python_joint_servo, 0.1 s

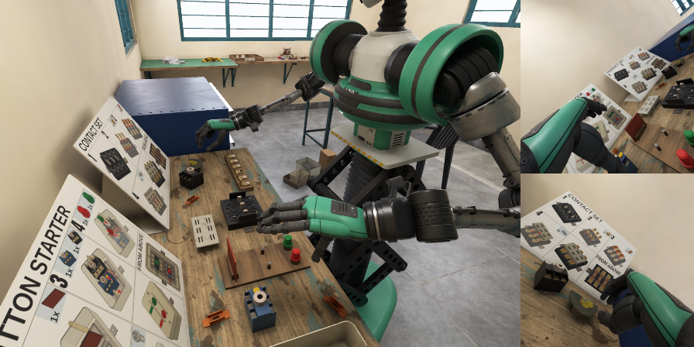R joints -20 54 -4 123 -19 -32 71, 482 -313 77, 57 -2 -82, 82 -3 57, 18, tips 15 31 124, 23 63 126, 6 64 125, -10 40 66, -22 39 60. L joints -23 38 30 124 90 -49 -45, 424 304 157, 45 -31 -84, -69 48 -54, 96, tips 15 12 123, 21 -106 124, 4 -106 125, -13 -107 122, -28 -104 102. Torso joints 281. Base. Camera 607 627 504, -30 -81 -50, -94 33 2
right.servo_j([-0.344, 0.946, -0.066, 2.141, -0.333, -0.552, 1.240])
right.gripper.move(0.018)
right.move_thumb(0.015, 0.031, 0.124)
right.move_index(0.023, 0.063, 0.126)
right.move_middle(0.006, 0.064, 0.125)
right.move_ring(-0.010, 0.040, 0.066)
right.move_little(-0.022, 0.039, 0.060)
left.servo_j([-0.409, 0.659, 0.520, 2.172, 1.579, -0.849, -0.787])
left.gripper.move(0.096)
left.move_thumb(0.015, 0.012, 0.123)
left.move_index(0.021, -0.106, 0.124)
left.move_middle(0.004, -0.106, 0.125)
left.move_ring(-0.013, -0.107, 0.122)
left.move_little(-0.028, -0.104, 0.102)
torso.move(0.281)
base.move(0.000, 0.000, 0.000)

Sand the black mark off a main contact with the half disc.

right.servo_j([-0.338, 0.855, -0.075, 2.111, -0.438, -0.503, 1.243])
right.move_thumb(0.015, 0.030, 0.124)
right.move_index(0.023, 0.064, 0.126)
right.move_little(-0.021, 0.039, 0.060)
left.servo_j([-0.410, 0.659, 0.520, 2.172, 1.580, -0.849, -0.789])
